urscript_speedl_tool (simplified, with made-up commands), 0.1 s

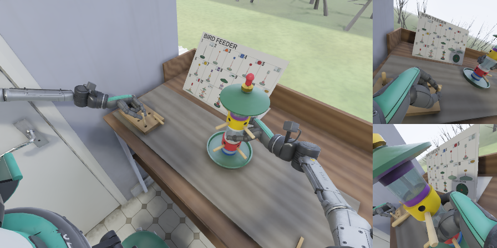R 146 464 386, -89 40 22, 24 0 97, 43, tips 15 16 124, 23 72 124, 8 75 124, -10 43 56, -22 41 51. L -191 504 500, 68 57 -46, -57 3 -82, 0, tips 19 -40 124, 19 -62 126, 6 -44 75, -10 -40 66, -21 -39 60. Base. Camera 1538, -1 74 67, 100 1 0

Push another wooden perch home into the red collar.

right: speedl(in_tool([0.000, 0.000, 0.000, 0.00, 0.00, 0.00]), a=5)
right: rq_move(181)
right: set_thumb([0.000, 0.000, 0.000])
right: set_index([0.000, 0.000, 0.000])
right: set_middle([0.000, 0.000, 0.000])
right: set_ring([0.000, 0.000, 0.000])
right: set_little([0.000, 0.000, 0.000])
left: speedl(in_tool([-0.009, 0.004, 0.003, 0.13, -0.02, 0.18]), a=5)
left: rq_move(255)
left: set_thumb([0.000, 0.000, 0.000])
left: set_index([0.000, 0.000, 0.000])
left: set_middle([0.000, 0.000, 0.000])
left: set_ring([0.000, 0.000, 0.000])
left: set_little([0.000, 0.000, 0.000])
set_base([0.000, 0.000, 0.00])
